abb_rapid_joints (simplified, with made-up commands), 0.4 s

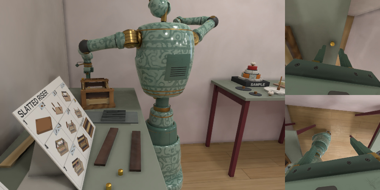R joints 166 63 -147 119 -96 106 -172, 361 -343 372, 0 -1 -100, -1 -100 1, 110. L joints 76 57 -90 75 109 -85 110, 503 430 73, 0 0 -100, 92 -39 0, 42. Torso joints 379. Base. Camera -1150 740 485, 85 -43 -31, -44 -90 4
T_ROB_R: MoveAbsJ [166.0,62.5,-146.6,119.2,-95.7,106.3,-172.2], v10, fine, tool0;
T_ROB_R: g_MoveTo 110.0;
T_ROB_L: MoveAbsJ [75.8,57.2,-89.9,74.5,108.6,-84.9,109.8], v10, fine, tool0;
T_ROB_L: g_MoveTo 42.1;
Set_torso [378.9];
Set_base [0.0,0.0,0.0];

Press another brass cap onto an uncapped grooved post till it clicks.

T_ROB_R: MoveAbsJ [166.0,62.6,-146.6,119.2,-95.8,106.3,-172.2], v10, fine, tool0;
T_ROB_L: MoveAbsJ [71.1,54.3,-89.7,69.7,105.6,-79.2,106.2], v150, fine, tool0;
